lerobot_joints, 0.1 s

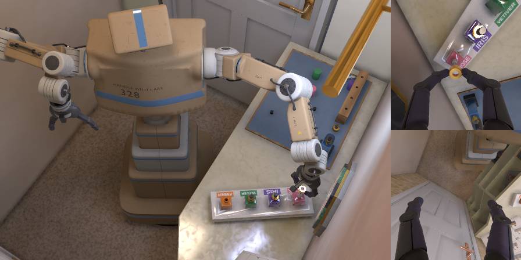R joints 159 28 -111 112 -84 59 75, 283 -226 1210, 0 0 -100, 0 100 0, 126, tips 0 -74 146, 0 74 147. L joints -51 132 24 67 -65 36 146, 407 558 982, 0 0 -100, -73 -68 0, 21, tips 0 18 146, 0 -19 146. Torso joints 507. Base. Camera 1023 217 2571, -47 -3 -88, -1 100 -2
{"right_j1.pos": 158.6, "right_j2.pos": 28.0, "right_j3.pos": -111.1, "right_j4.pos": 111.7, "right_j5.pos": -83.9, "right_j6.pos": 58.7, "right_j7.pos": 75.3, "right_grip.pos": 100, "right_thumb_x.pos": 0.0, "right_thumb_y.pos": -74.4, "right_thumb_z.pos": 146.1, "right_index_x.pos": 0.0, "right_index_y.pos": 73.7, "right_index_z.pos": 146.7, "left_j1.pos": -51.4, "left_j2.pos": 132.0, "left_j3.pos": 24.2, "left_j4.pos": 67.3, "left_j5.pos": -65.0, "left_j6.pos": 35.7, "left_j7.pos": 146.2, "left_grip.pos": 16, "left_thumb_x.pos": 0.0, "left_thumb_y.pos": 18.2, "left_thumb_z.pos": 145.5, "left_index_x.pos": 0.0, "left_index_y.pos": -19.1, "left_index_z.pos": 146.1, "t1.pos": 507.0, "forward.pos": 0.0, "left.pos": 0.0, "turn_left.pos": 0.0}

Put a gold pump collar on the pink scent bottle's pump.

{"right_j1.pos": 158.6, "right_j2.pos": 28.0, "right_j3.pos": -111.1, "right_j4.pos": 111.8, "right_j5.pos": -83.9, "right_j6.pos": 58.8, "right_j7.pos": 75.4, "right_grip.pos": 100, "right_thumb_x.pos": 0.0, "right_thumb_y.pos": -74.4, "right_thumb_z.pos": 146.1, "right_index_x.pos": 0.0, "right_index_y.pos": 73.6, "right_index_z.pos": 146.8, "left_j1.pos": -51.2, "left_j2.pos": 131.8, "left_j3.pos": 24.2, "left_j4.pos": 67.6, "left_j5.pos": -65.0, "left_j6.pos": 35.5, "left_j7.pos": 146.2, "left_grip.pos": 5, "left_thumb_x.pos": 0.0, "left_thumb_y.pos": 9.7, "left_thumb_z.pos": 142.7, "left_index_x.pos": 0.0, "left_index_y.pos": -6.5, "left_index_z.pos": 141.8, "t1.pos": 507.0, "forward.pos": 2.0, "left.pos": 0.9, "turn_left.pos": -0.5}
